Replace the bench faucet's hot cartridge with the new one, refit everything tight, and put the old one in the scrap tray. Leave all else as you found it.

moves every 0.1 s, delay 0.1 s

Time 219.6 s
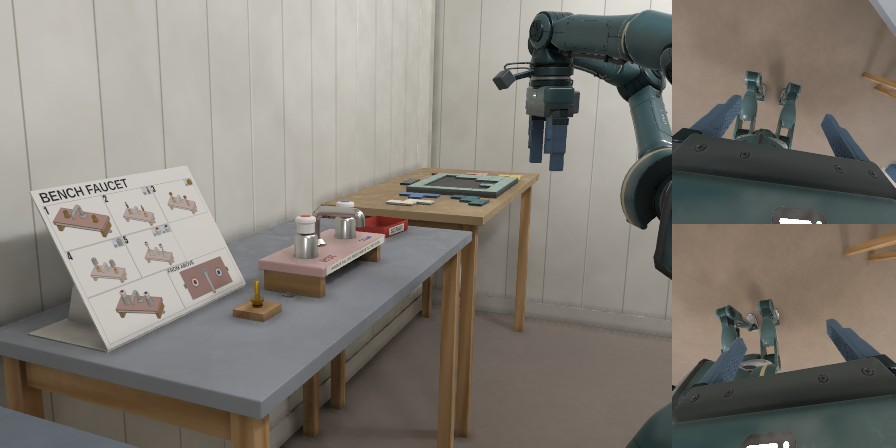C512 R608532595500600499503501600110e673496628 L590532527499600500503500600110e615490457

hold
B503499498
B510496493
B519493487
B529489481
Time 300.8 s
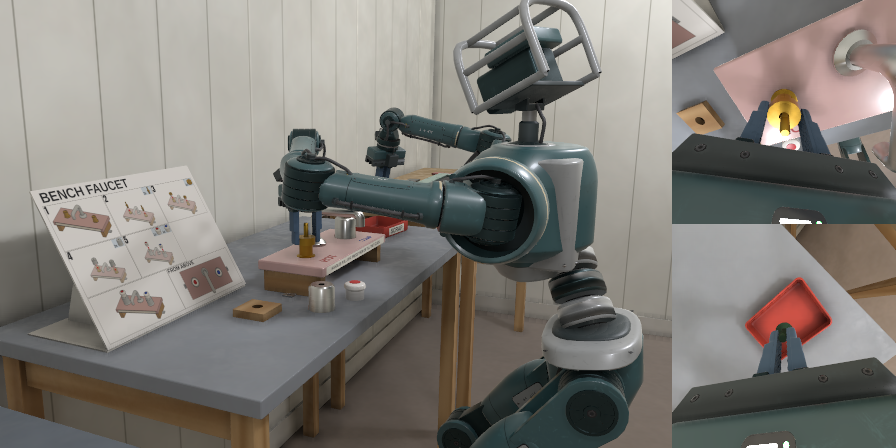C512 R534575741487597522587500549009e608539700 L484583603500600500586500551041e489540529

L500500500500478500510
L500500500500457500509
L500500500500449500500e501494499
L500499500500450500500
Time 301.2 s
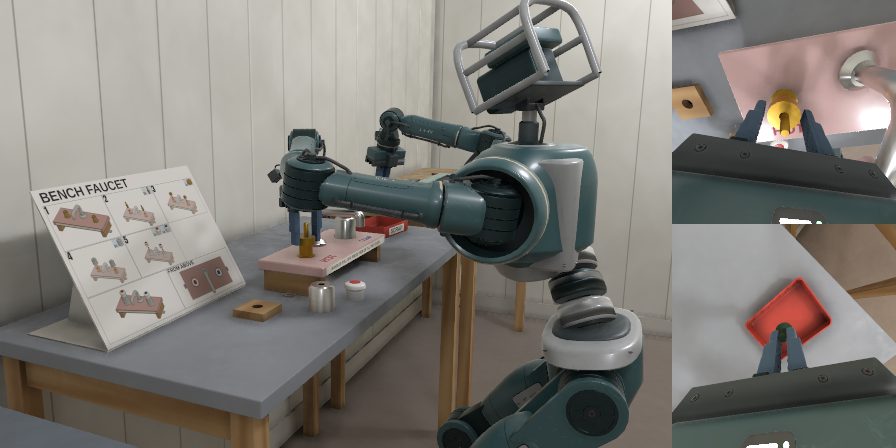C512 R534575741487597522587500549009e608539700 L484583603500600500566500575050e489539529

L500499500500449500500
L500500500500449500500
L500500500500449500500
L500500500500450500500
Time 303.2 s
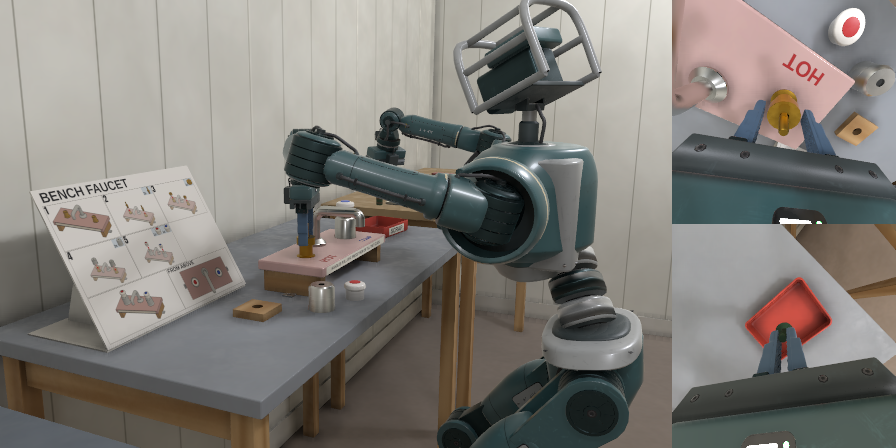C512 R534575742487597522587500549009e609539700 L484583603500600500493500400050e491529528

L500500500500550500460
L500500500500553500490e499504499
L500500500500554500490
L500500500500553500490
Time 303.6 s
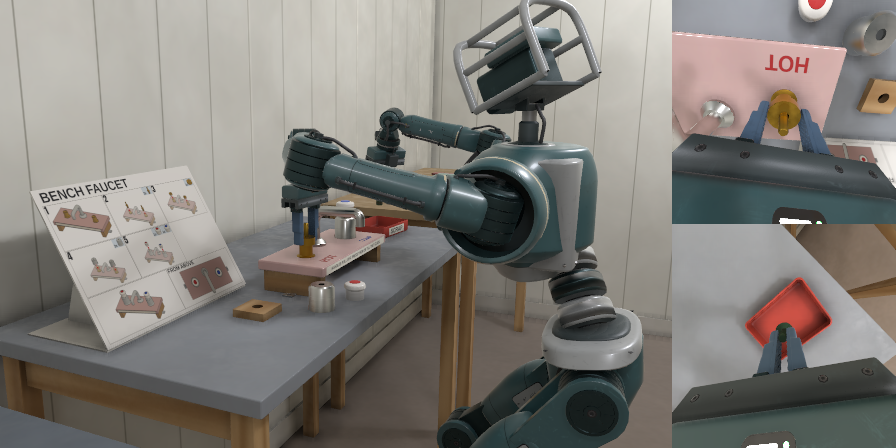C512 R534575742487597522587500549009e608539700 L484583603500600500436500423041e491531528

L500500500501553500500
L500500500501553500500
L500500500500554499500
L500500500500553499500
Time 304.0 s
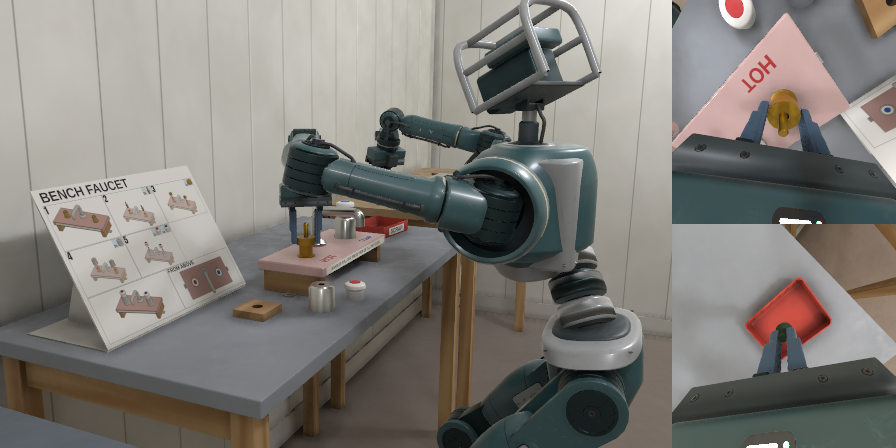C512 R534575742487597522587500549009e609539700 L484583603499600500400499493041e490533528

L500500500500554499500e499504501
L500500500500554499500
L500500500500554499500
L500500500500552499500
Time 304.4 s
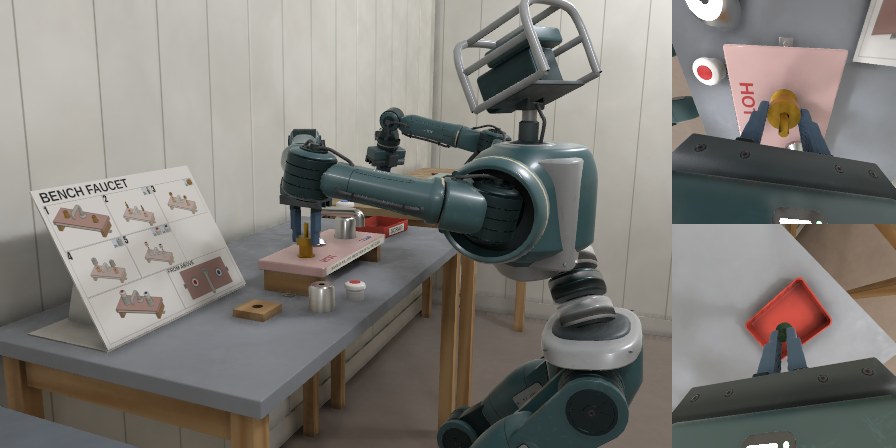C512 R534575741487597522587500549009e609539700 L484583603499600500425500567041e490535528

L500500500500540500500
L500500500500527500500
L500500500500521500500
L500500500500520500500
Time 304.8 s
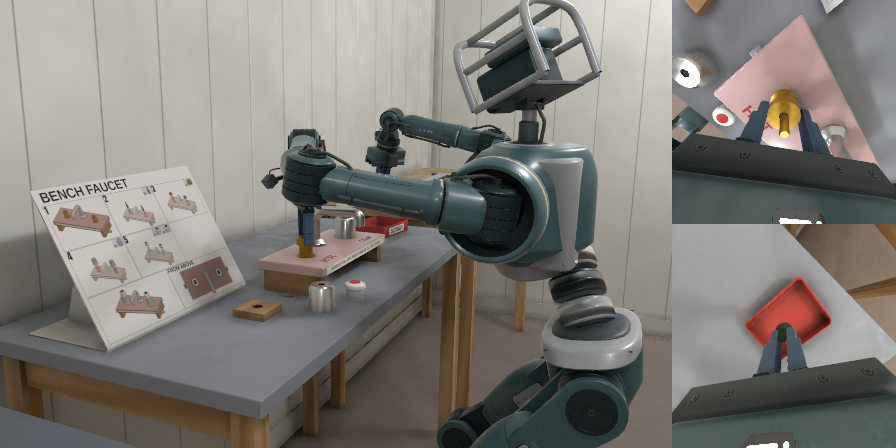C512 R534575741487597522587500549009e609539700 L484583603500600500477500597041e489537529

L500500500500521500500
L500500500500521500500
L500500500500520500500
L500500500500520500500
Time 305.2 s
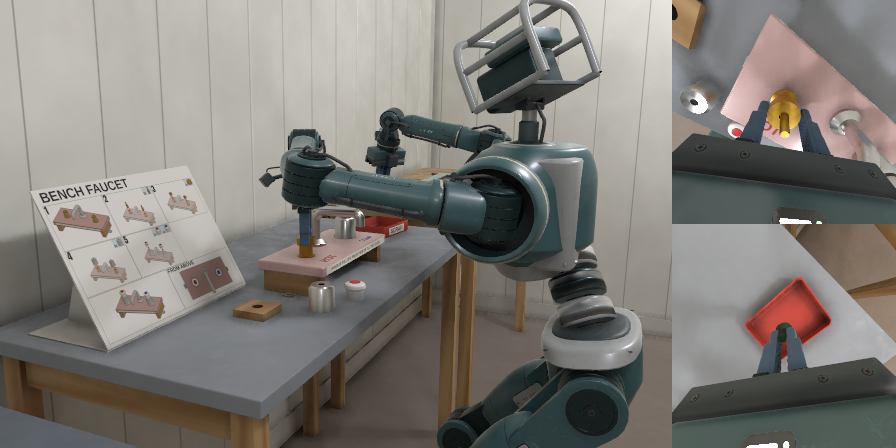C512 R534575741487597522587500549009e609539700 L484583603500600500508500600041e489538529

L500500500500522500500
R500497500 L500500500500494500500
hold
hold
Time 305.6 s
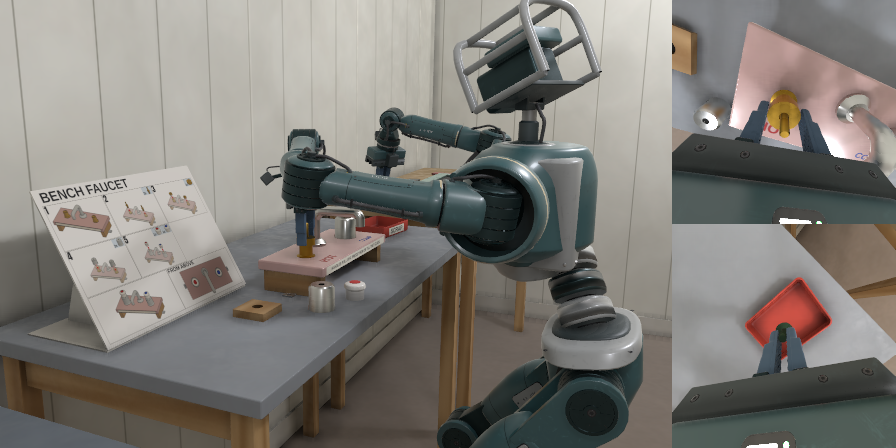C512 R534575742487597522587500549009e608539700 L484583603500600500523500597041e489539529

hold
hold
L500500500500506500500
L500500500500511500500
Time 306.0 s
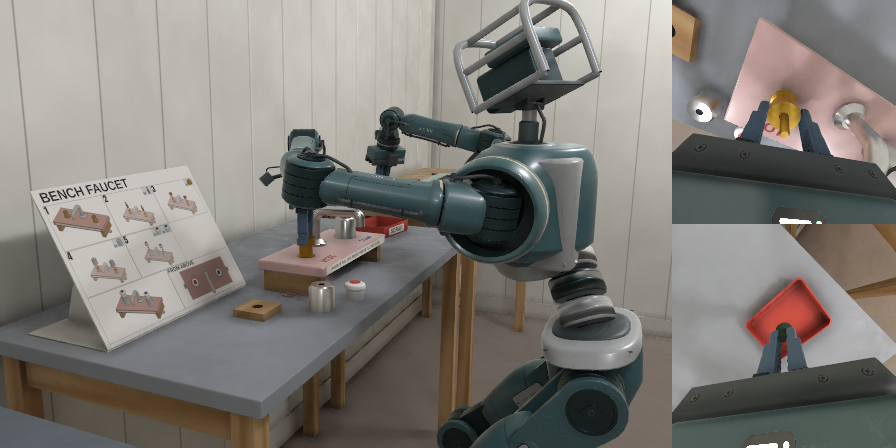C512 R534575742487597522587500549009e608538700 L484583603500600500517500598041e489539529

L500500500500508500500
hold
hold
L500500500500501500519
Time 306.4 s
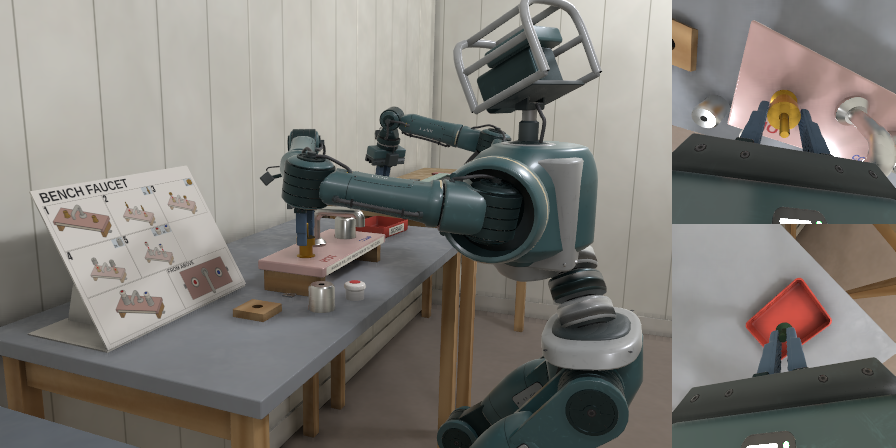C512 R534575742487597522587500549009e608538700 L484583603500600500526500597041e489539529

hold
hold
hold
L500498500
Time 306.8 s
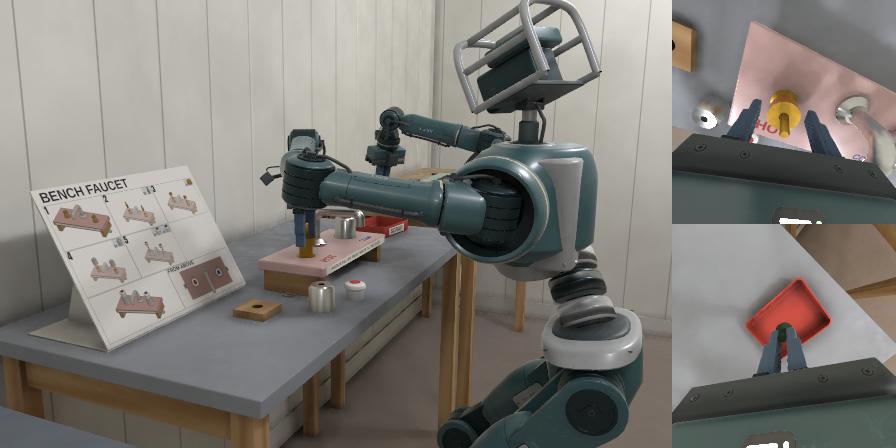C512 R534575742487597522587500549009e608538700 L484583603500600500526500597060e489539529

L500489500
L500477500
L501466499
L501461497500500500512
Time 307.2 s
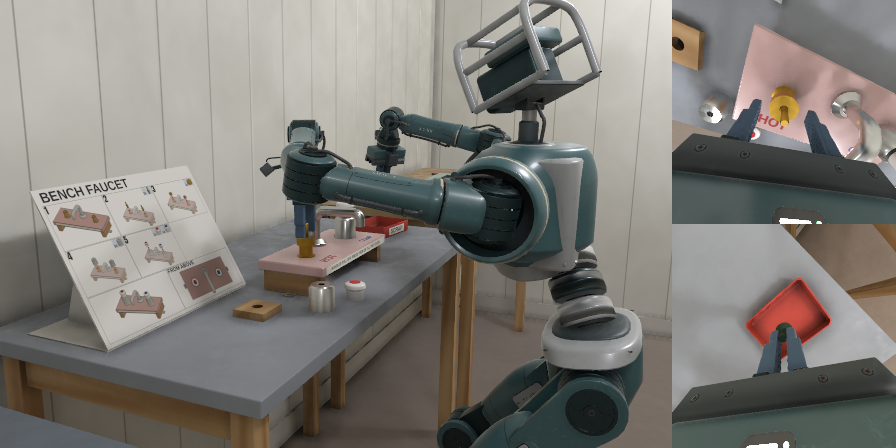C512 R534575742487597522587500549009e608538700 L484576603500600500526500596060e490536529

L503469488500502500500e505476489
L506483478500504499500e503481478
R500499499 L508497465500505499500
L510507457500506500500
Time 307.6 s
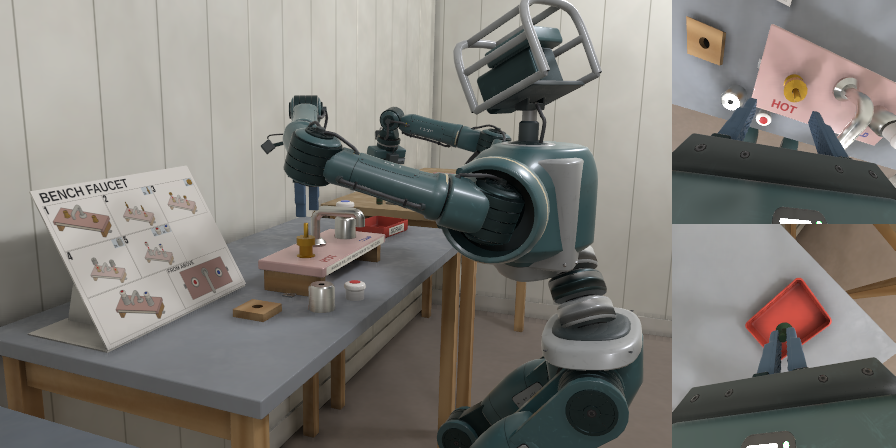C512 R534575742487597522587500549009e608539700 L486565596500600500530500595072e491528525

L512512453500506500500
L513514453500506500500
L512519456499507499500
L510526462499507499500
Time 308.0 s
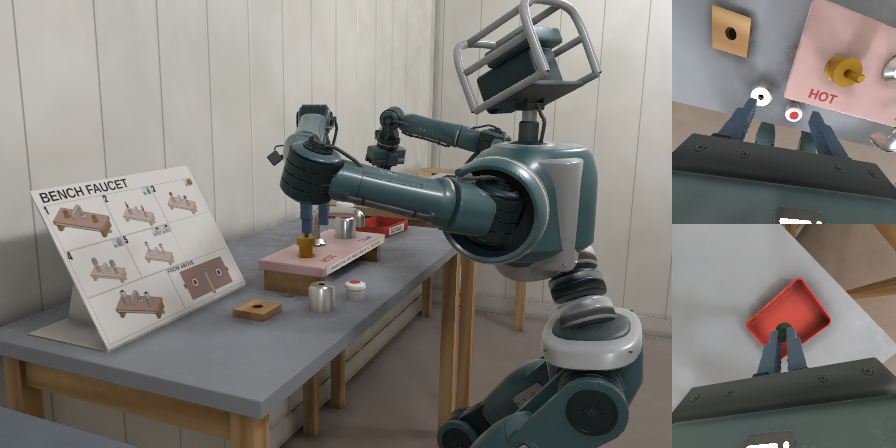C512 R534574741487597522587500549009e608538700 L491570576499600501539500592072e491532505

L507535473
L505539482e505515478
L502534491
L501523497
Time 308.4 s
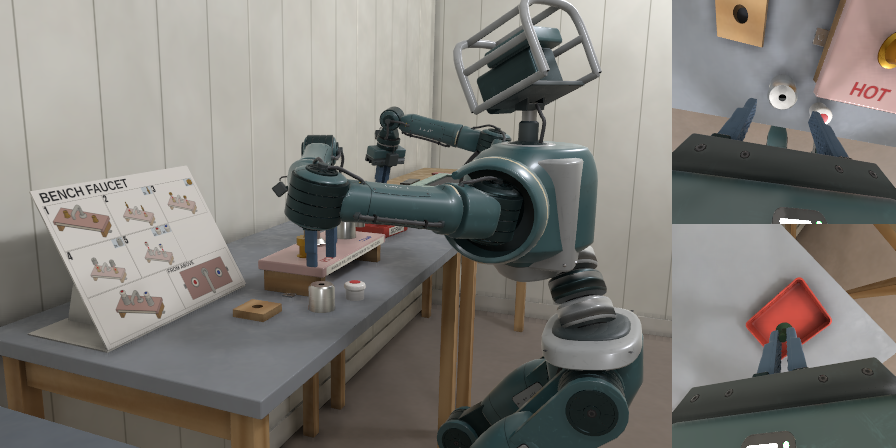C512 R534575741487597522587500549009e608539700 L494585565500600500543500590072e494539491

L500512500
hold
hold
hold
L500508500
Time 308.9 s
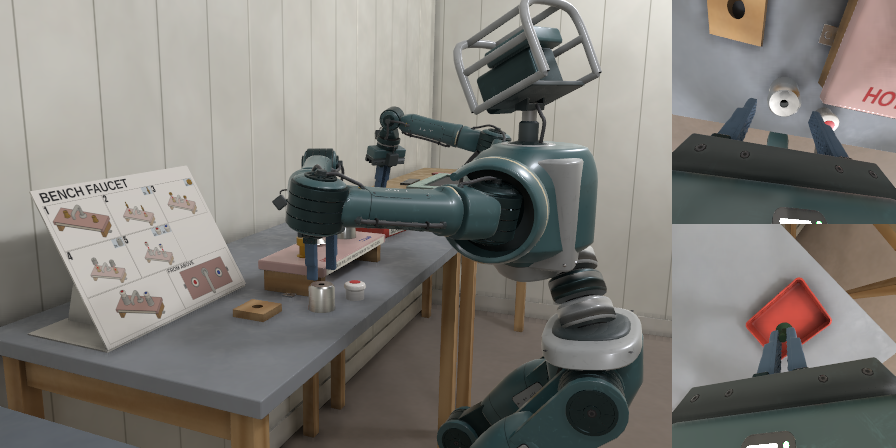C512 R534575741487597522587500549009e608539700 L494590565500600500543500590072e494542490

L499516501
L499521500
L499522500
L500519500
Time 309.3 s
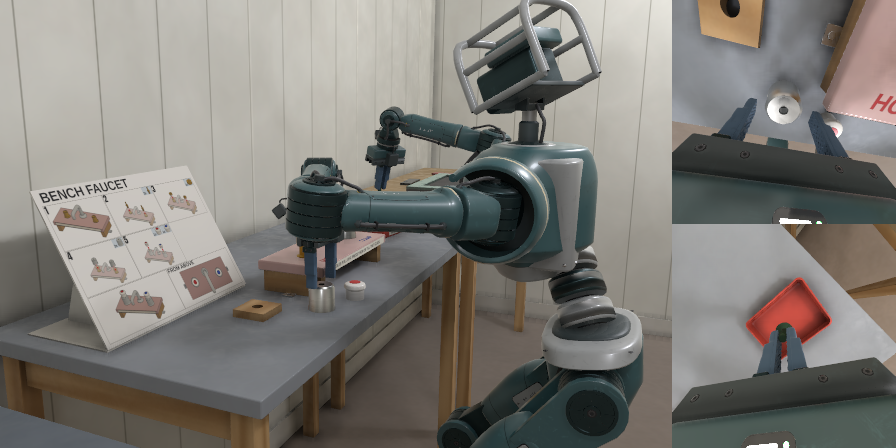C512 R534575741487597522587500549009e608539700 L493596565500600500543500590072e494544490

L500515500500501500460
L500509500500501500460
L500504500500500500460
L500501500500500500460
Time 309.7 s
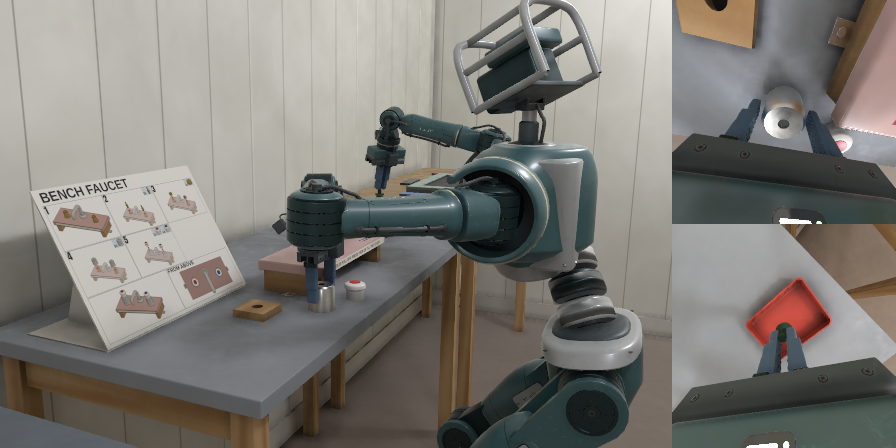C512 R534575741487597522587500549009e608539700 L493602565500600500544500590058e493547490

L500501500500500500490
L500501500500500500490
L500501500500500500490
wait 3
L500488500
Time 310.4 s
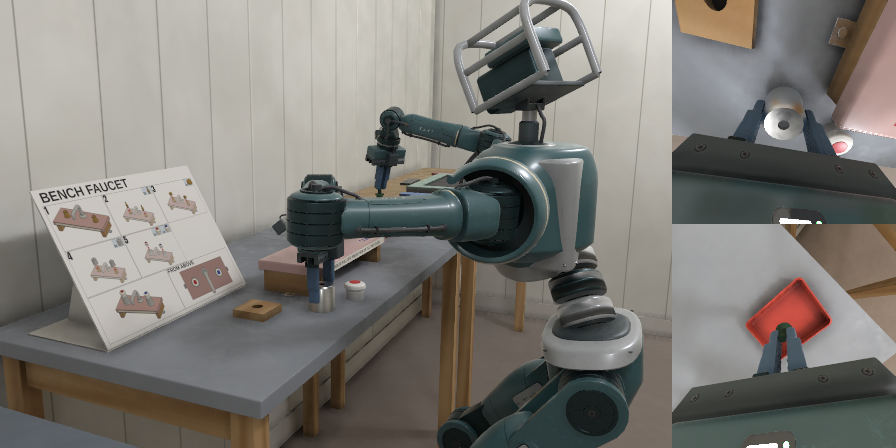C512 R534575741487597522587500549009e608539700 L493602565500600500544500590051e493547490

L500474500
L500460501
L499452503
L497449510e498476513
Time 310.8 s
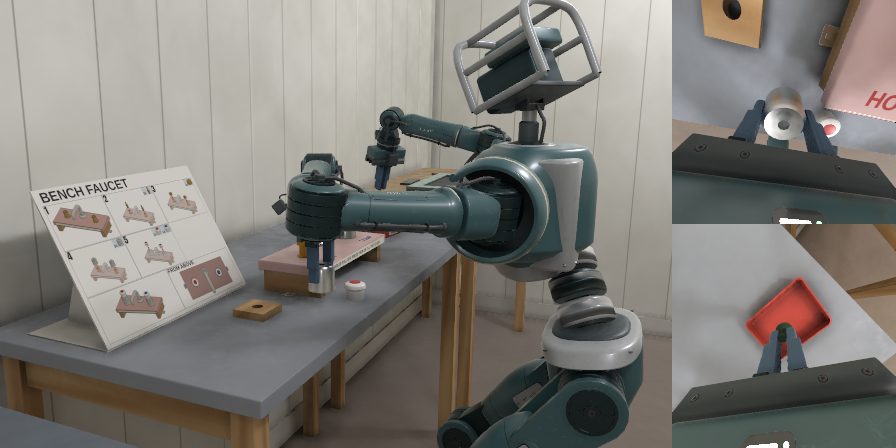C512 R534575741487597522587500549009e608539700 L493590565500600500544500590051e494544490

L495451519e496475522
L493459530e495476532
L491467539
L489474545
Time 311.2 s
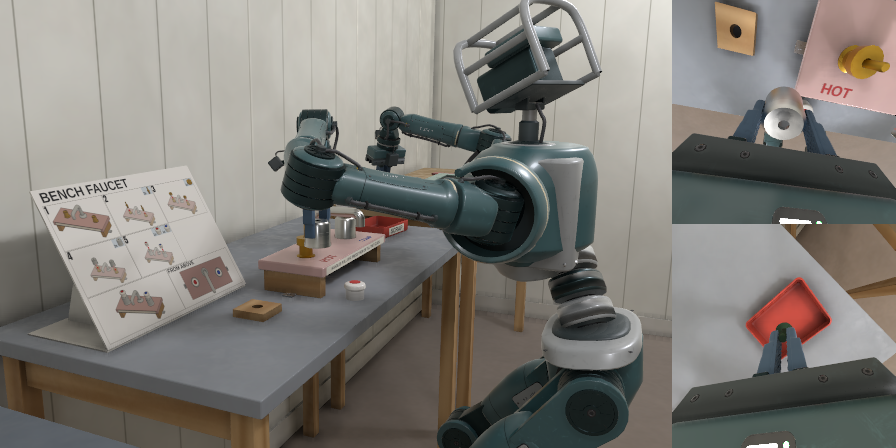C512 R534575741487597523587500549009e609538700 L491570575501600500544500590051e492533500

L488479548e500481547
L488482547e505478545
L490486542e507484541
L492499532501500501500
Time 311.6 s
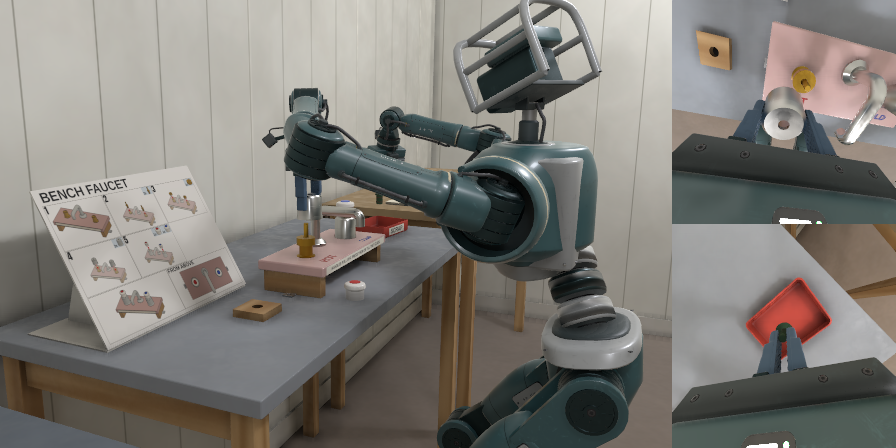C512 R534575741487597523587500549009e608538700 L486561595501600499544500590051e492524521

L494512521
L496523509
L499527502
L500524500
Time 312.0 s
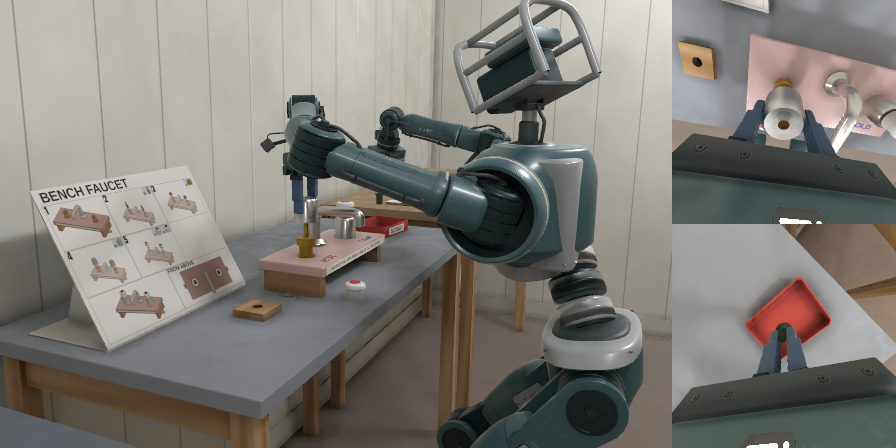C512 R534575741487597522587500549009e608539700 L484567603500600500544500590051e493525530

L500517500
L500510500
hold
hold
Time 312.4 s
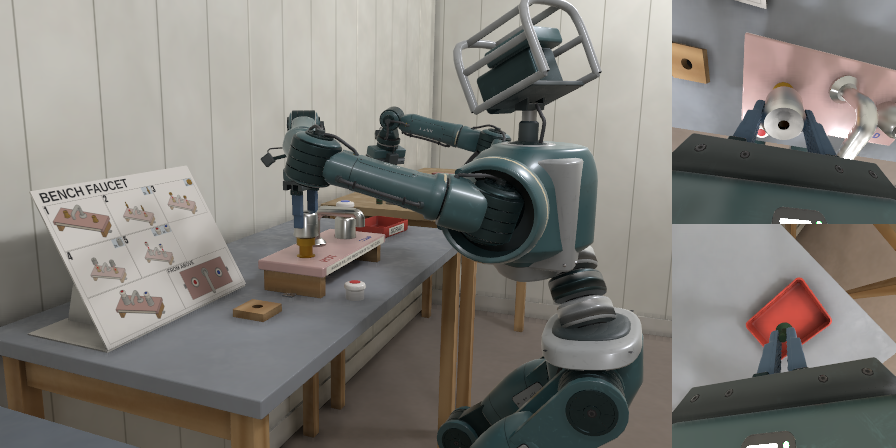C512 R534575741487597522587500549009e608539700 L484573603500600500544500590051e491529529

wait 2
L500500499
L500502499
L500504500
L500505500
L501505500
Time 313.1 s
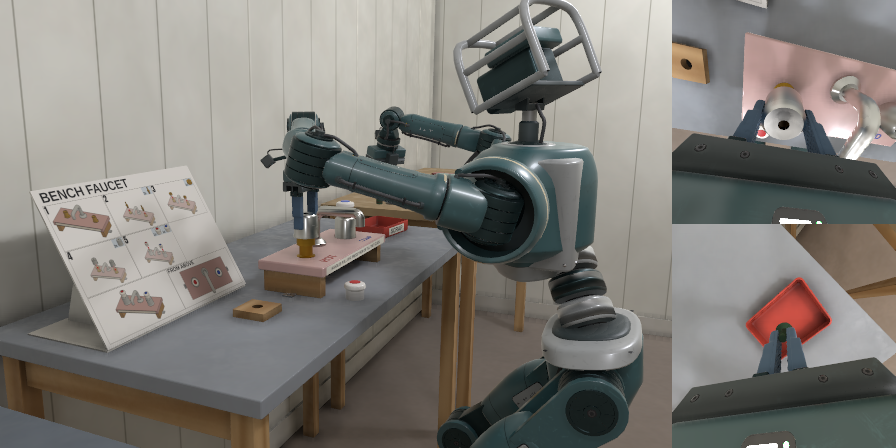C512 R534575741487597522587500549009e608539700 L484574603500600500544500590051e491530529

L501505500
L500505500
L500505500
L500505500
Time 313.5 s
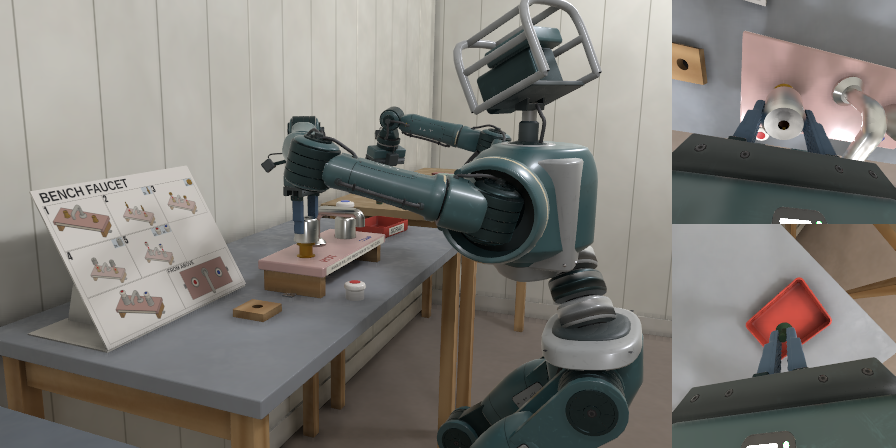C512 R534575741487597522587500549009e608539700 L484576603500600500544500590051e491531529

L500505500
L500505500
L500505500
L500506500
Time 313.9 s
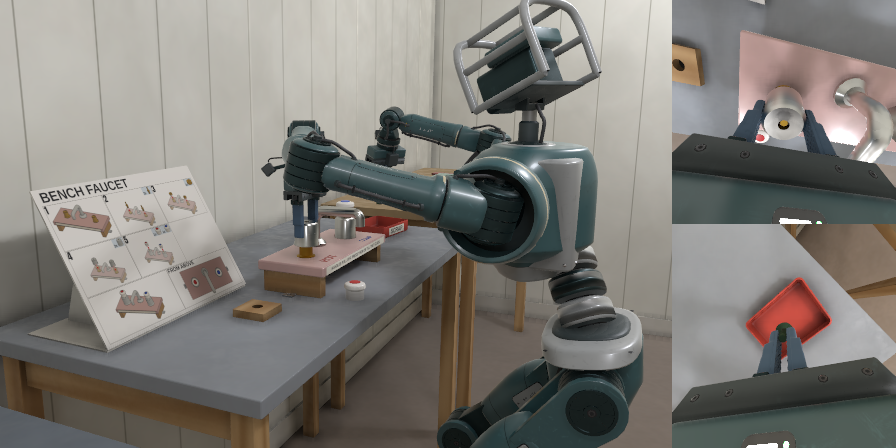C512 R534575741487597522587500549009e608539700 L484578603500600500544500590051e491532529

L500506500
L500505500
L500505500
L500505499
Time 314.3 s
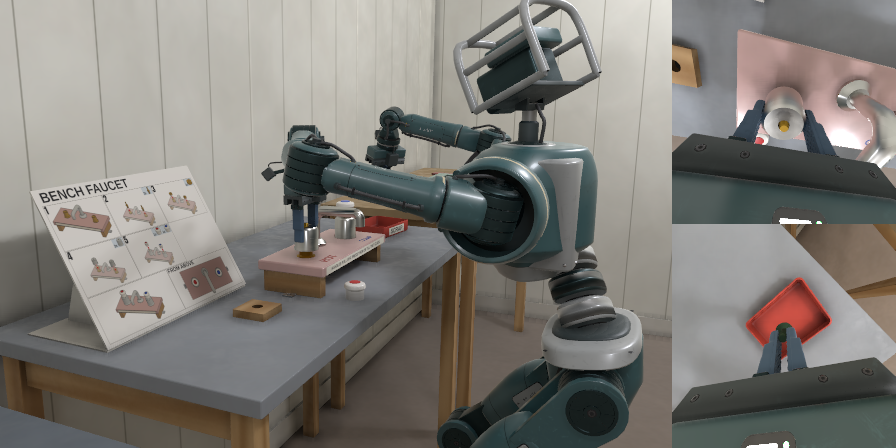C512 R534575741487597522587500549009e608539700 L484581603500600500544500590051e490533529

L500505499
L500505500
L500505500
L500505500
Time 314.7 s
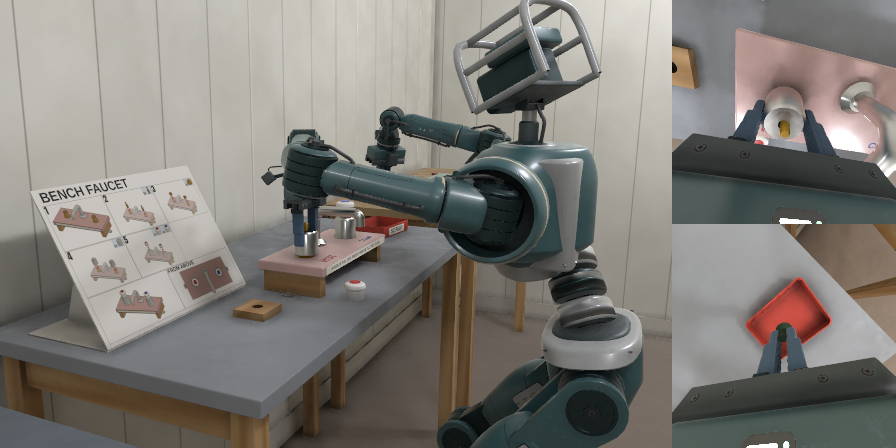C512 R534575741487597522587500549009e608539700 L484583603500600500544500590051e490534528

L500505500
L500505500
L500505500
R500497500 L500500500
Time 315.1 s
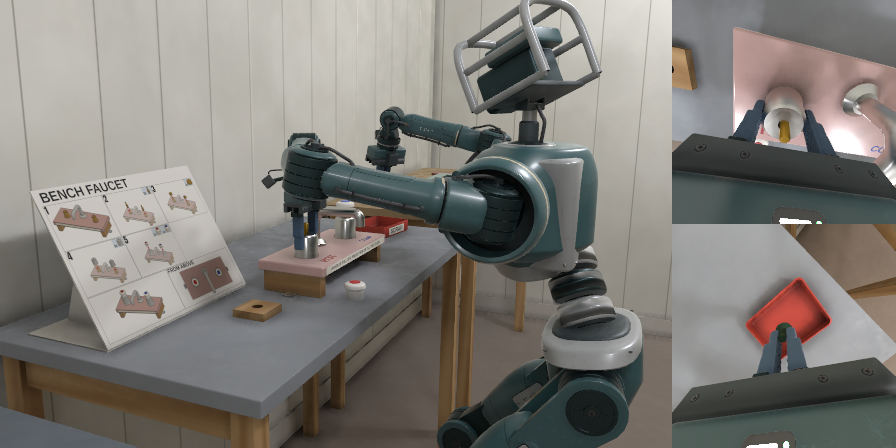C512 R534574741487597522587500549009e608538700 L484585603500600500544500590051e490535528

hold
hold
hold
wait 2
L500500500500500500521
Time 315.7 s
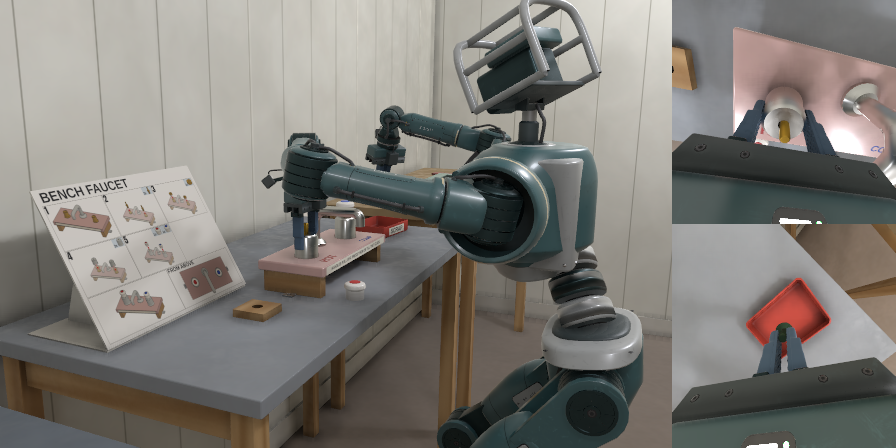C512 R534574741487597522587500549009e608538700 L484585603500600500544500590051e490535528

hold
hold
hold
L500497500
